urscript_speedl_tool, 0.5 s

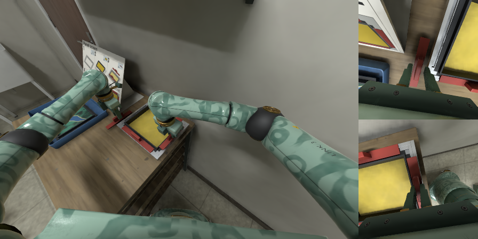R -33 461 292, 10 99 11, 79 -1 -61, 11. L -329 478 422, 1 100 0, 78 -1 -62, 30. Base. Camera 523, 0 77 63, 100 0 0

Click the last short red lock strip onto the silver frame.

speedl(in_tool([0.000, 0.000, 0.000, 0.00, 0.00, 0.00]), a=5) # right
rq_move(255) # right
speedl(in_tool([-0.001, 0.001, 0.017, 0.00, 0.00, 0.00]), a=5) # left
rq_move(185) # left
set_base([0.000, 0.000, 0.000])
